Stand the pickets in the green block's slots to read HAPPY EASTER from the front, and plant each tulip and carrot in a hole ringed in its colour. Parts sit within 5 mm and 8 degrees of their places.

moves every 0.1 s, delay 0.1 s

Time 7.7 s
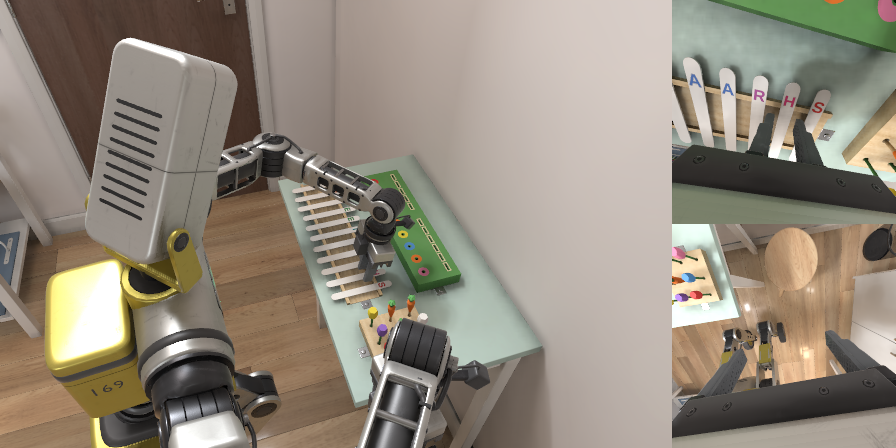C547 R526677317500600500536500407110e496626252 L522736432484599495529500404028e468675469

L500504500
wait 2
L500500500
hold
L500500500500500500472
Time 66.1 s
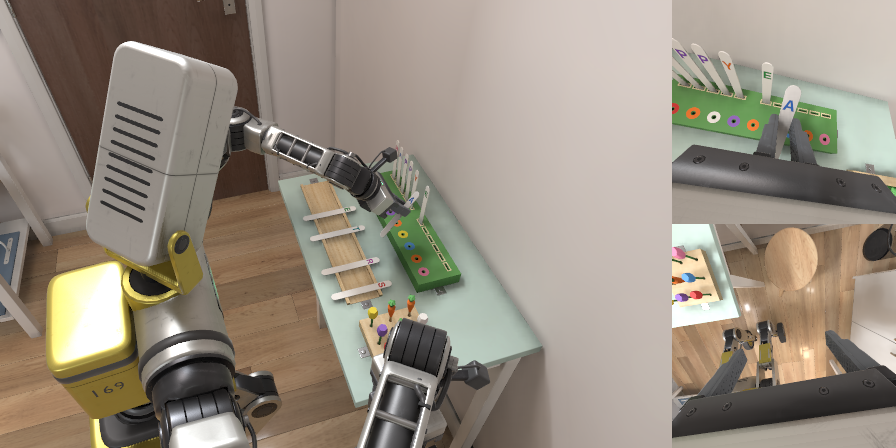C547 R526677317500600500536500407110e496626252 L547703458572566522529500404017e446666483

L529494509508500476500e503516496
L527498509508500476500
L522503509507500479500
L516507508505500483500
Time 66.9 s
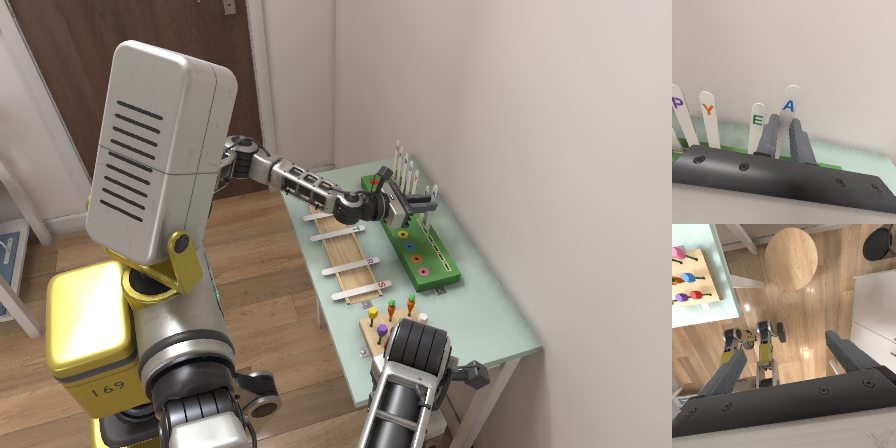C547 R526677317500600500536500407110e496626252 L564705464594518528529499404017e447684478

L500500501
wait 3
L500501500
L499502501500499500500
L499504501
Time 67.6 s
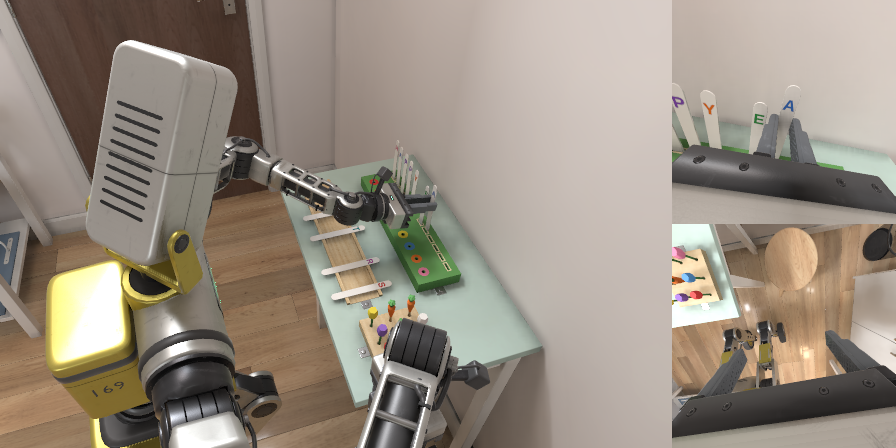C547 R526677317500600500536500407110e496626252 L564705464594518528529500404017e447684478

L500505500
L500505500
L500507500
L500509500
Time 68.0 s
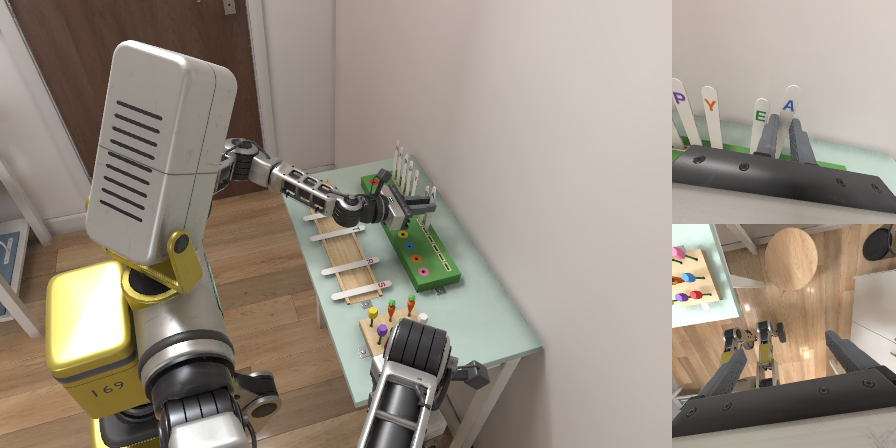C547 R526676317500600500536500407110e496626252 L563706465594517529530500404017e447685478

L501507500
L500505500
L500505499
L500506499
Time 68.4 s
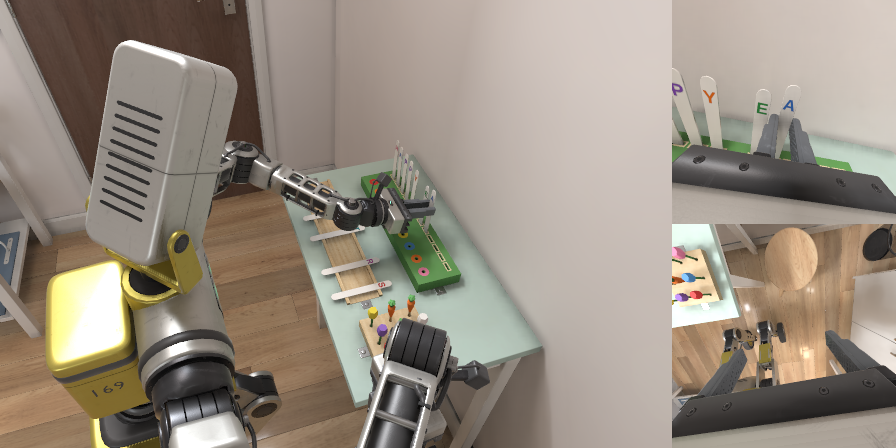C547 R526677317500600500536500407110e496626252 L563710465594518529530500404017e447686477

L500506500
L500505500
L500503500
L500502500
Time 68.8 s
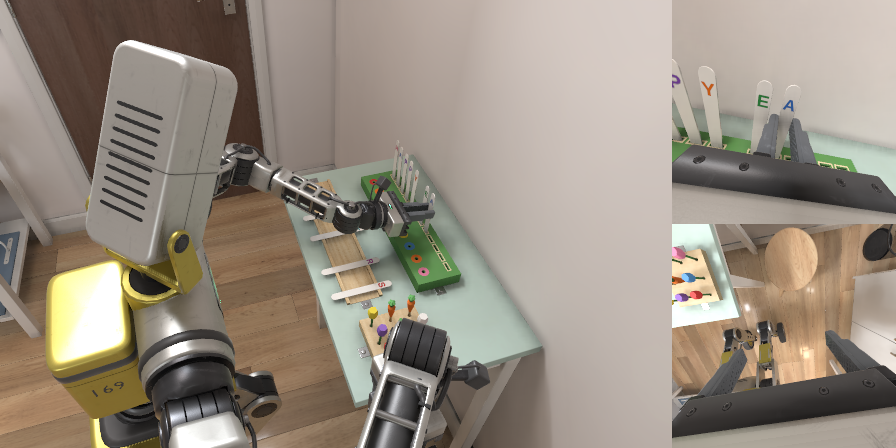C547 R526677317500600500536500407110e496626252 L563712465594518529530500404017e447688477

hold
hold
L500500500500500500510
L500500500500500500506
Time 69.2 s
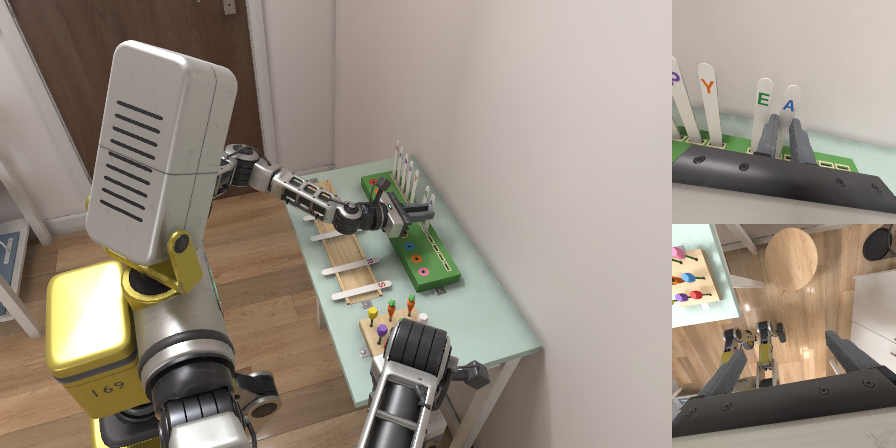C547 R526677317500600500536500407110e496626252 L563713465594518529530500404017e447688477

L499500499
L490500495499500504500e496491506
L479500491497500509500e491485510
L475500487496500514500e490481511
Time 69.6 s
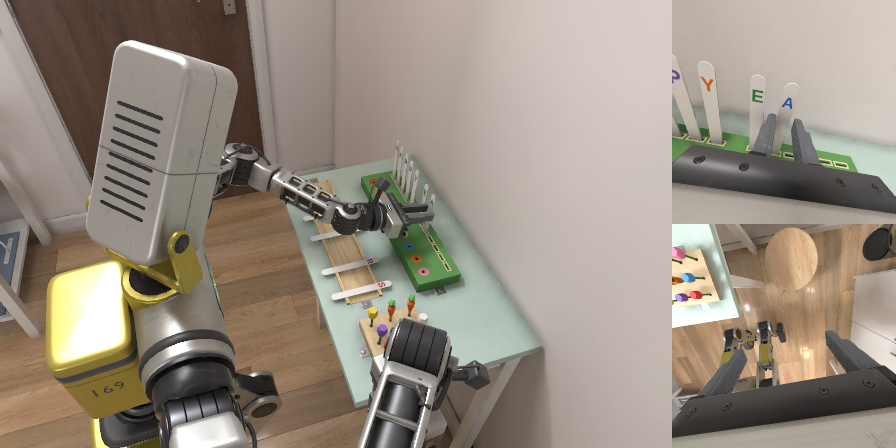C547 R526677317500600500536500407110e496626252 L560713463593522529530500404023e445685479

L475503483494500519500e496478509
L477505481493500523500
L479505480493500524500
L481505479492500525500
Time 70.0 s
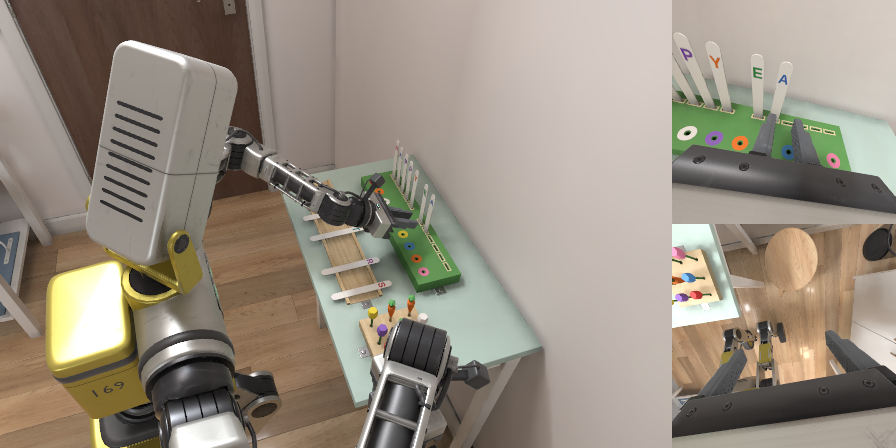C547 R526676317500600500536500407110e496626252 L551714457585547526530500405023e444678481

L482506477492500525500
L482506476493500524500
L482506477493500524500
L482506476492500524500e521489492
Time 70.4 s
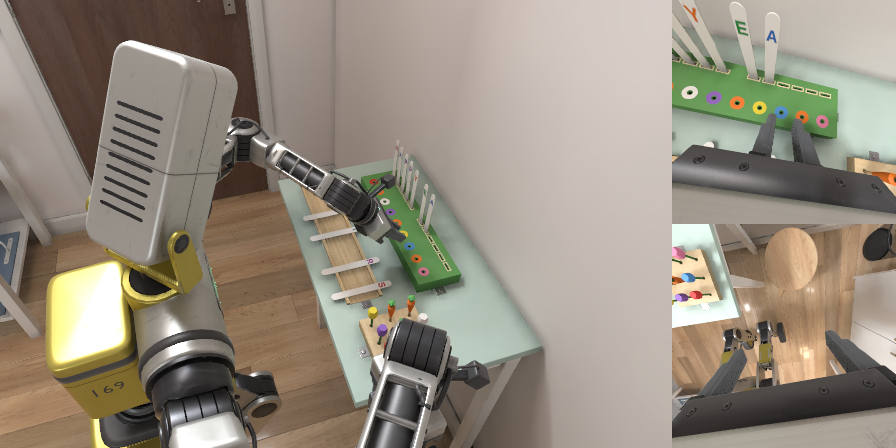C547 R526677317500600500536500407110e496626252 L541717446558579518530500405023e453671479

L483506475492500524500
L483507475492500524500
L483508475492500524500
L483510476493500523500
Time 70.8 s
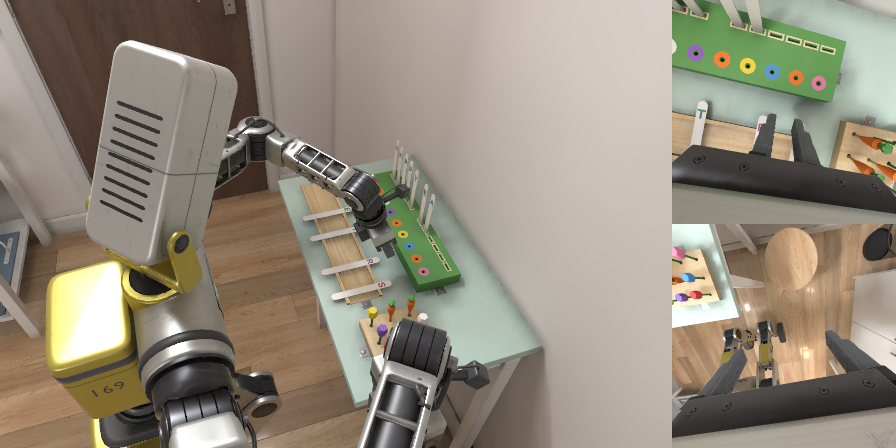C547 R526677317500600500536500407110e496626252 L533720435525596508530500404023e463668474

L484512477493500523500
L486514480494500520500
L489515484495500516500
L492514490496500511500
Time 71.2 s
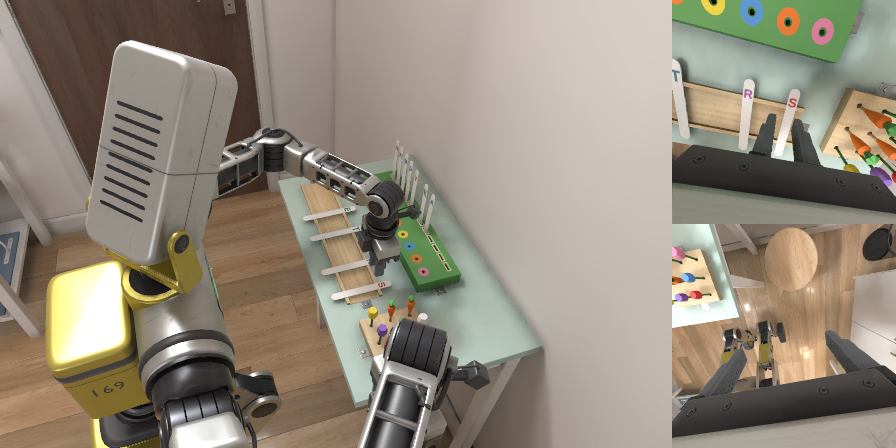C547 R526677317500600500536500407110e496626252 L528724426496600499529500404023e470670468

L495511494498500507500
L498506497499500504500
L500502499
hold
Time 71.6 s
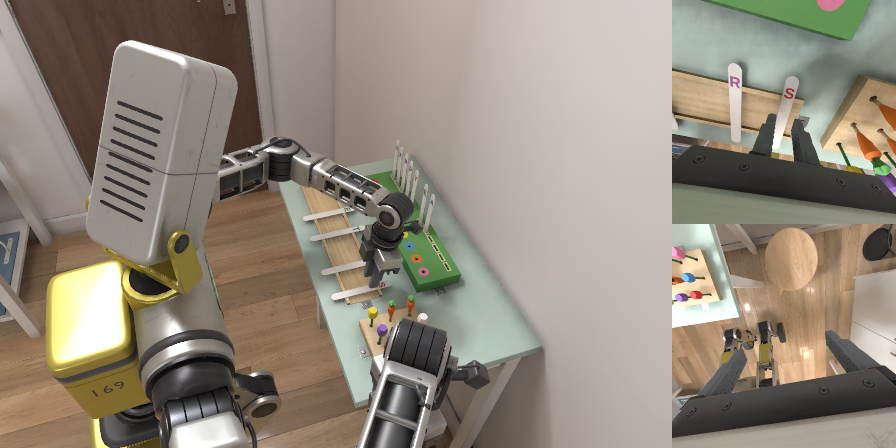C547 R526677317500600500536500407110e496626252 L525729423483598495529500404023e473673465

hold
L500508501500500500505
L500515501
L500517500e500503499
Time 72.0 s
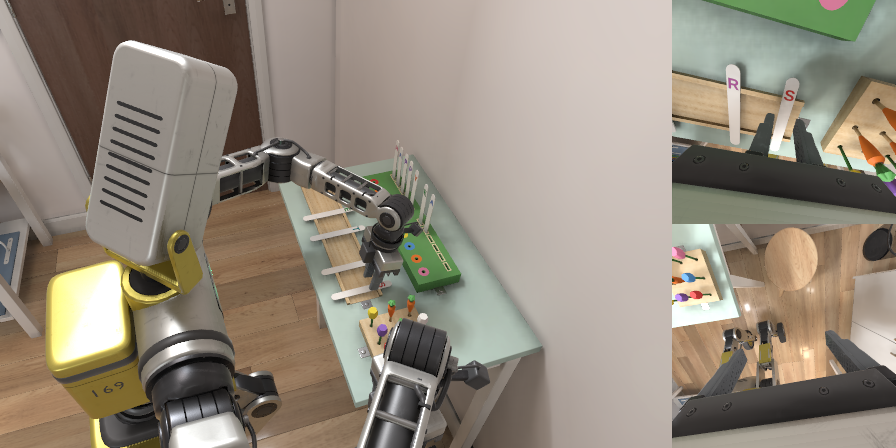C547 R526677317500600500536500407110e496626252 L525731423483598495529500404028e473674465

L500515500e500503499
L501509500
L500505500
hold
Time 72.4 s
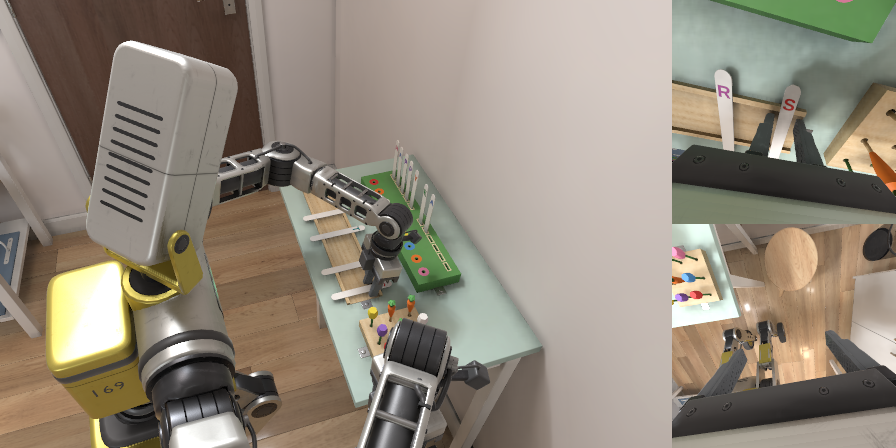C547 R526677317500600500536500407110e496626252 L525737423483598495529500404028e473676464

hold
hold
L500500500500500500472
hold
hold
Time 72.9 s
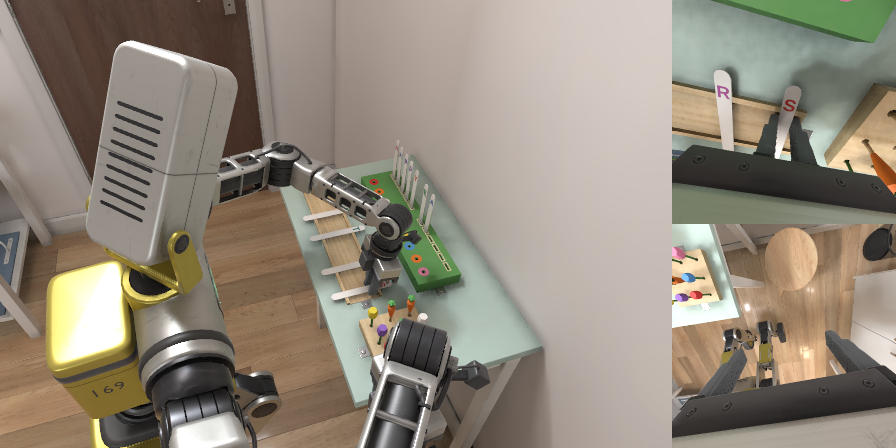C547 R526677317500600500536500407110e496626252 L525737423483598495529500404017e473676464

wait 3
L502490502501500497500
L504479504502500494500
L508470508504500487500
L513466512506500481500
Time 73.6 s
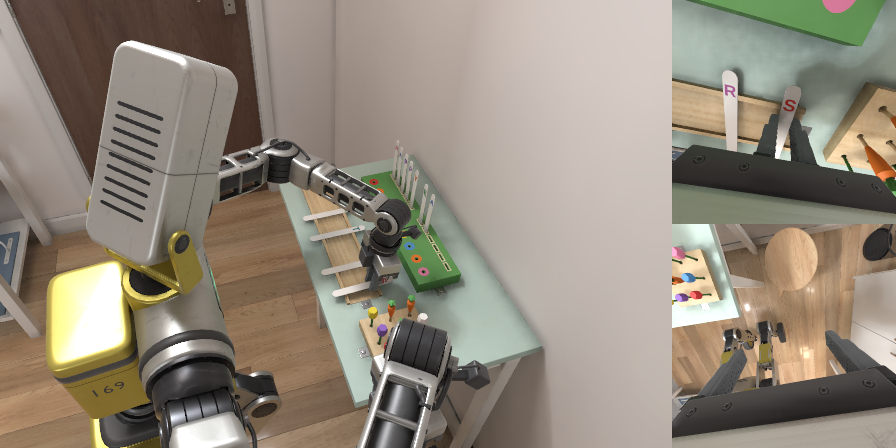C547 R526677317500600500536500407110e496626252 L526732424488599496529500404017e472674466

L517465516507500478500
L519468519507500476500
L521472521507500476500
L523475523507500476500e481491514
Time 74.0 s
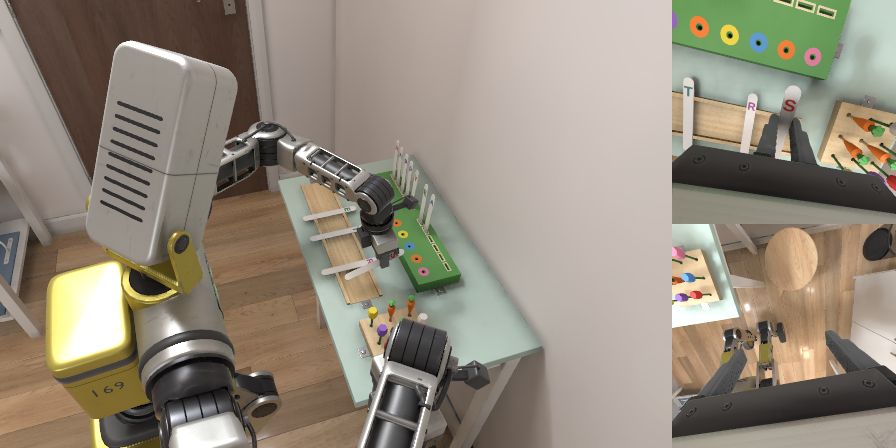C547 R526677317500600500536500407110e496626252 L533718431520598506529500404017e465668473

L525479524508500476500
L526481524508500475500
L527484523507500475500
L527486522507500475500
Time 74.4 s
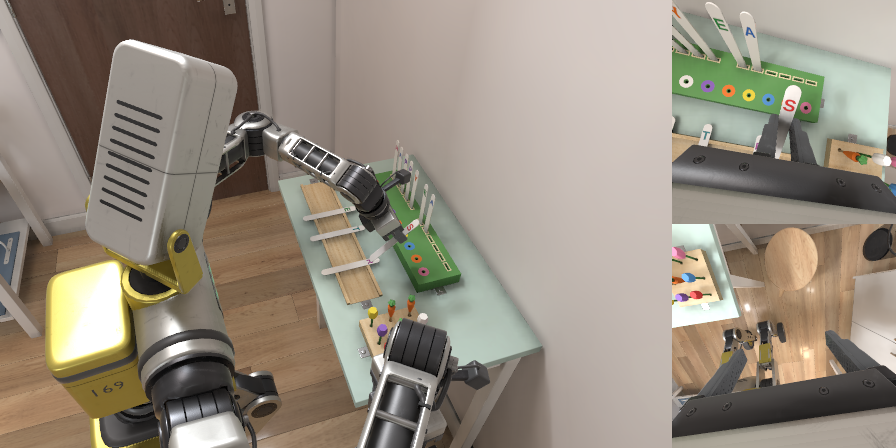C547 R526677317500600500536500407110e496626252 L545707443559579518529500404017e456666479

L527488519508500475500
L527490517508500476500
L526494516508500476500e496516499
L525497515507500476500e497520497
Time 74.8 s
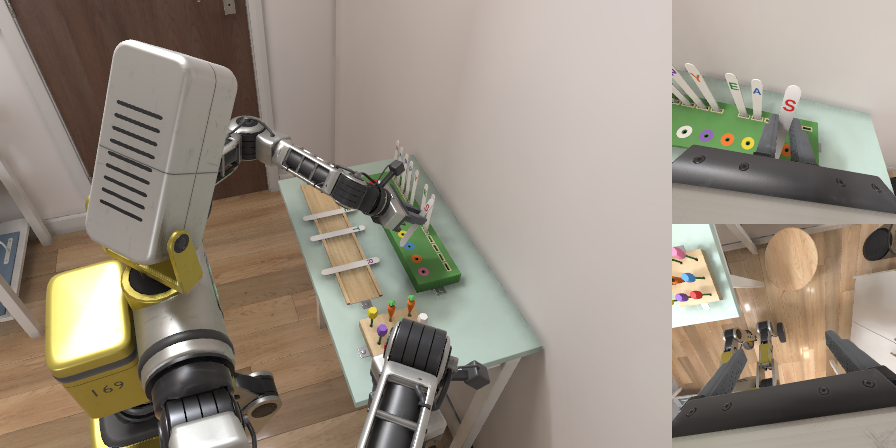C547 R526677317500600500536500407110e496626252 L557702451583550525529500404017e453673479

L520502512506500479500e498523495
L515506510505500483500e499522494
L510508508504500488500
L505509506503500493500
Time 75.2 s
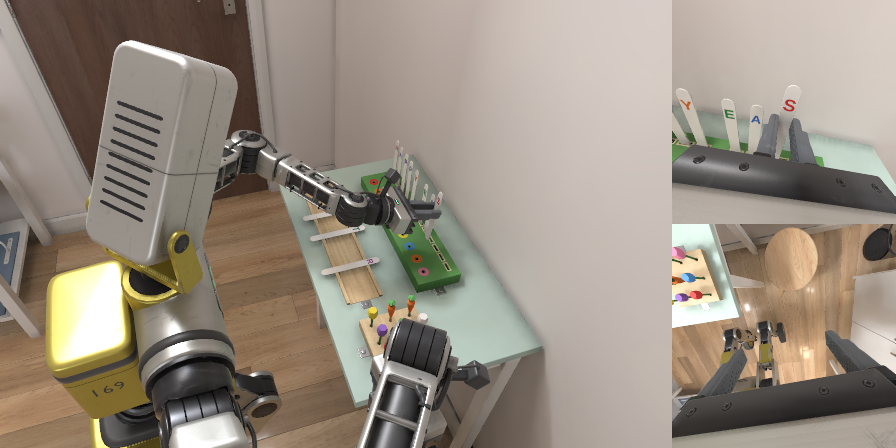C547 R526677317500600500536500407110e496626252 L565703455593525528529499404017e452680477

L501505503501500496500
L500502501
hold
L500500500
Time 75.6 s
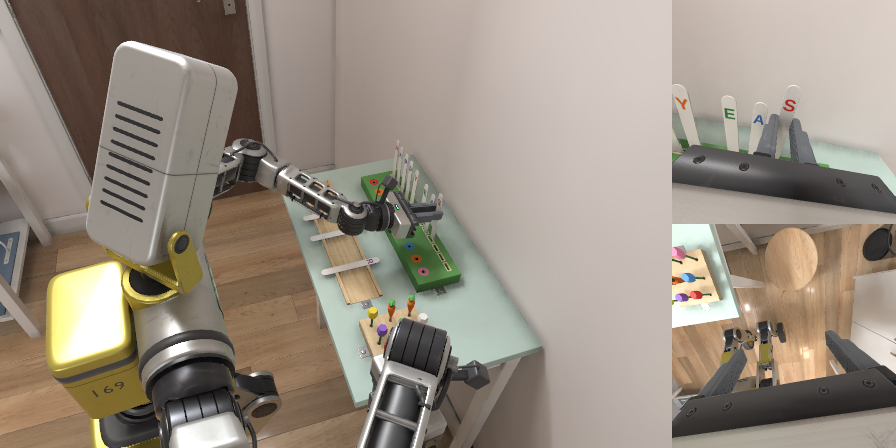C547 R526676317500600500536500407110e496626252 L566705457594517528529499404017e452684476

hold
L500501501
L500503502500499501500
L499505501
L500505500
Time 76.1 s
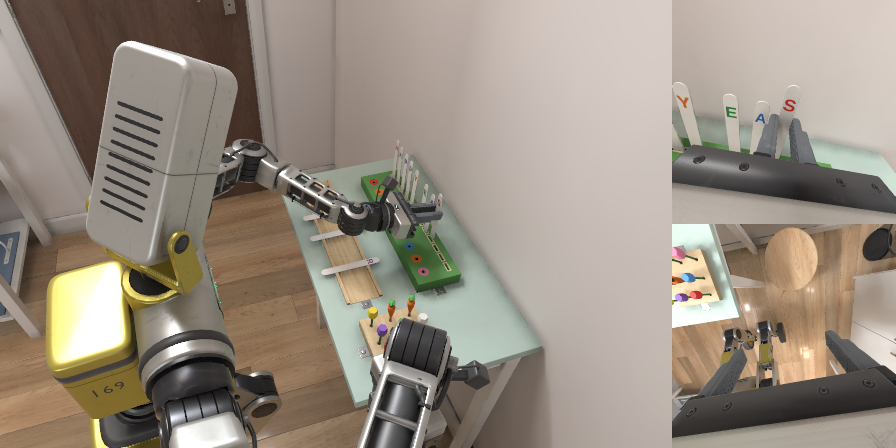C547 R526677317500600500536500407110e496626252 L566706457594518529530500404017e452684476

L500506500
L500507500
L500508500
L500505500
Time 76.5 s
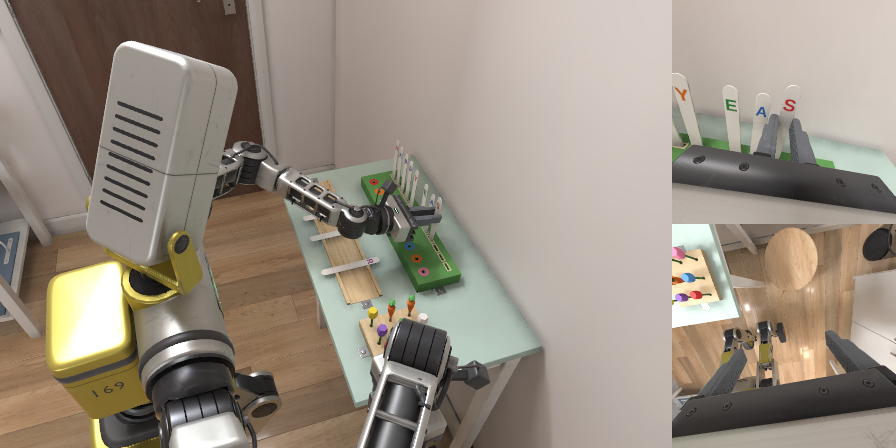C547 R526677317500600500536500407110e496626252 L566709457594518529530500405017e452685476

L500506500
L501506500
L500505500
L500505499
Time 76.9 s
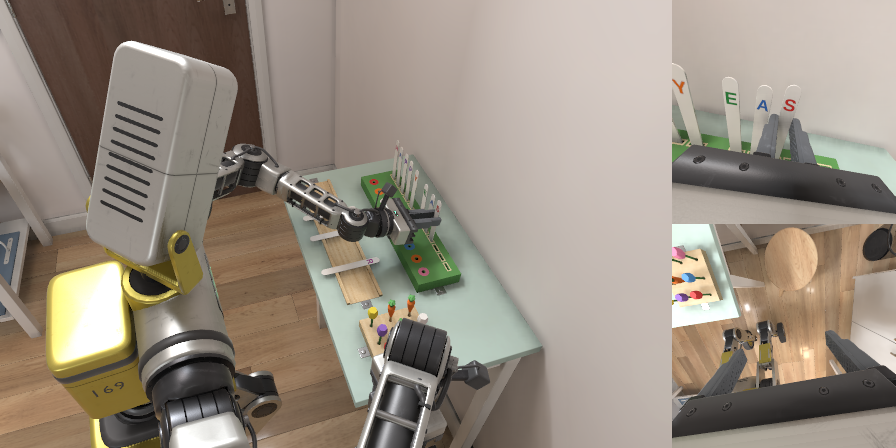C547 R526677317500600500536500407110e496626252 L566711458594518529530500405017e452686475

L500504499
L500503500
L500502500
hold
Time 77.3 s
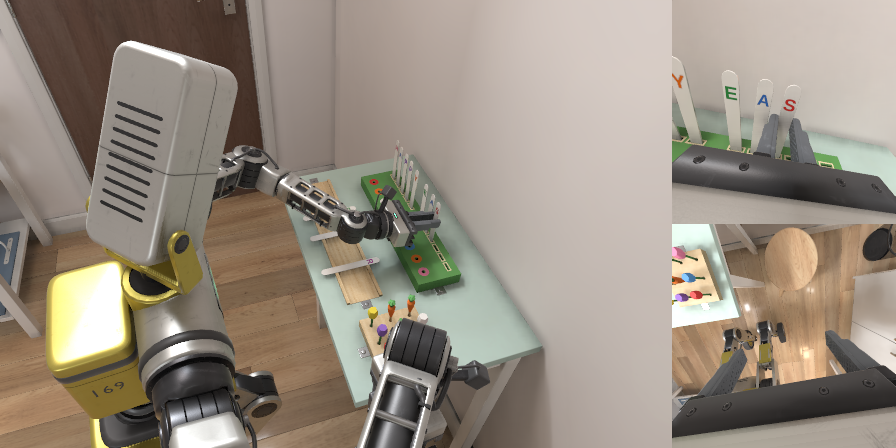C547 R526677317500600500536500407110e496626252 L566713457594518529530500404017e452687475

hold
L500500500500500500510
L500500499500500500506
hold
L500500500
